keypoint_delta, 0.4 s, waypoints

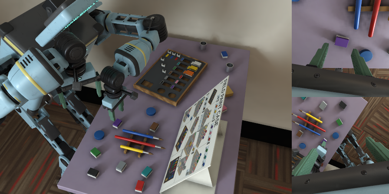R -219 735 716, 0 100 0, -90 0 -44, 110. L -131 984 869, 1 100 2, -50 2 -86, 53. Base. Camera 1060, -1 71 70, 100 1 0

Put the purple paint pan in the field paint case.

R500500500 L497553499499499498502501496 B500500500
